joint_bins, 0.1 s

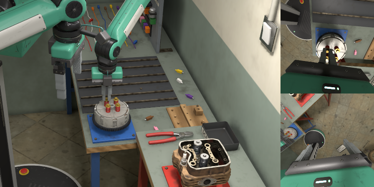R joints 155 82 -131 124 -70 105 -138, 394 -424 502, 0 0 -100, 0 -100 0, 110. L joints 93 15 -129 122 -111 56 -140, 368 50 132, 0 0 -100, 95 31 0, 9. Torso joints 771. Base. Camera 728 -1354 1138, -14 82 -56, 98 20 5

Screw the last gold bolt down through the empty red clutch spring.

128 128 128 128 128 128 128 255 128 129 128 129 127 128 128 52 128 128 128 128
